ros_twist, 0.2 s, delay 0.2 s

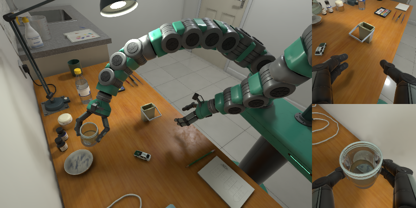R 910 -237 874, 55 51 -66, 81 -52 27, 60, tips 0 -42 145, 12 34 146, -12 36 147. L 497 -221 864, 52 -53 -67, -72 -70 -1, 75, tips 0 46 145, 12 -45 147, -12 -45 146. Camera 825 223 1415, -29 -68 -67, -93 36 4

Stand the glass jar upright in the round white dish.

right_twist: {linear: {x: 0.095, y: 0.052, z: -0.052}, angular: {x: 0.40, y: 0.13, z: -0.55}}
right_gripper: {position: 0.046}
right_thumb: {thumb_x: 0.000, thumb_y: 0.000, thumb_z: 0.000}
right_index: {index_x: 0.000, index_y: 0.000, index_z: 0.000}
right_middle: {middle_x: 0.000, middle_y: 0.000, middle_z: 0.000}
left_twist: {linear: {x: -0.003, y: 0.021, z: 0.020}, angular: {x: 0.03, y: 0.02, z: -0.07}}
left_gripper: {position: 0.075}
left_thumb: {thumb_x: 0.000, thumb_y: 0.000, thumb_z: 0.000}
left_index: {index_x: 0.000, index_y: 0.000, index_z: 0.000}
left_middle: {middle_x: 0.000, middle_y: 0.000, middle_z: 0.000}
